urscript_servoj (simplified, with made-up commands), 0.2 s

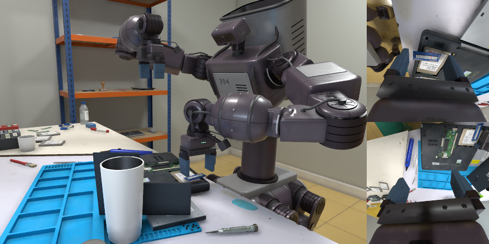R joints 120 59 -67 116 107 -96 85, 577 -68 335, 0 0 -100, 0 100 0, 94. L joints 68 63 -51 123 69 -92 -26, 569 194 60, 1 0 -100, 99 -10 1, 77. Torso joints 128. Camera 1036 766 334, -58 -80 -18, -81 58 1
right: servoj([2.1000, 1.0363, -1.1655, 2.0233, 1.8610, -1.6829, 1.4898])
right: rq_move(0)
left: servoj([1.1847, 1.1078, -0.8876, 2.1416, 1.1977, -1.6033, -0.4524])
left: rq_move(45)
set_torso([0.128])

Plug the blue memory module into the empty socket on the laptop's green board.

right: servoj([2.0992, 1.0375, -1.1653, 2.0234, 1.8610, -1.6830, 1.4891])
left: servoj([1.1883, 1.0912, -0.8934, 2.1253, 1.2107, -1.6093, -0.4540])
